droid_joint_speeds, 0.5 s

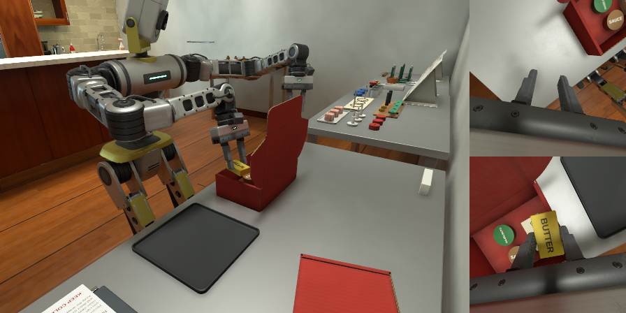R joints 82 18 -86 100 63 -96 97, 465 -33 928, 33 -10 -94, -29 -96 0, 39. L joints 75 65 -57 90 92 -96 -26, 478 351 1012, 13 -23 -97, -77 -63 4, 35. Torso joints 396. Base. Camera 904 -662 1301, -53 74 -42, 82 57 -1

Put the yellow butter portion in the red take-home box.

[0.05, -0.72, -0.04, -0.69, 0.00, 0.16, -0.32, 0.66, 0.00, 0.00, 0.00, 0.00, 0.00, 0.00, 0.00, 0.68, 0.000, 0.000, 0.000, 0.000]
